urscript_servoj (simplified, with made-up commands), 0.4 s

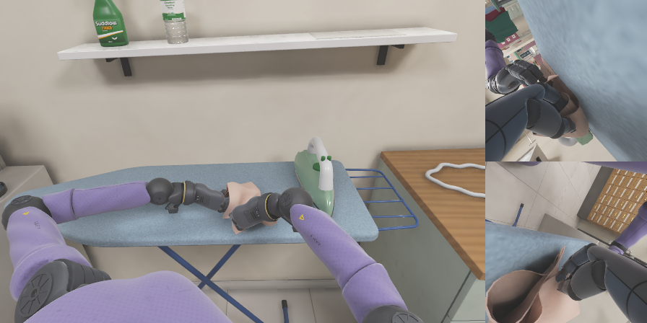R joints 102 -20 -85 49 -54 46 40, 529 304 918, 45 80 -40, -89 35 -31, 0, tips 17 35 105, 26 43 107, 7 43 107. L joints -45 83 53 124 88 -14 -95, 558 388 914, 96 14 -23, -10 98 18, 0, tips 16 -32 107, 26 -47 108, 7 -47 108. Torso joints 182. Camera 143 -130 1420, 58 63 -51, 72 -70 -5
right: servoj([1.7881, -0.3476, -1.4885, 0.8559, -0.9453, 0.7945, 0.7009])
right: rq_move(255)
right: set_thumb([0.017, 0.035, 0.105])
right: set_index([0.026, 0.043, 0.107])
right: set_middle([0.007, 0.043, 0.107])
left: servoj([-0.7817, 1.4562, 0.9299, 2.1643, 1.5444, -0.2390, -1.6655])
left: rq_move(255)
left: set_thumb([0.016, -0.032, 0.107])
left: set_index([0.026, -0.047, 0.108])
left: set_middle([0.007, -0.047, 0.108])
set_torso([0.182])

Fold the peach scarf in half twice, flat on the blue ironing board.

right: servoj([1.7882, -0.3480, -1.4883, 0.8551, -0.9451, 0.7950, 0.7007])
right: set_thumb([0.017, 0.039, 0.104])
right: set_index([0.026, 0.041, 0.105])
right: set_middle([0.007, 0.042, 0.106])
left: servoj([-0.7818, 1.4563, 0.9294, 2.1638, 1.5450, -0.2394, -1.6667])
left: set_thumb([0.022, -0.071, 0.083])
left: set_index([0.026, -0.020, 0.090])
left: set_middle([0.007, -0.030, 0.099])
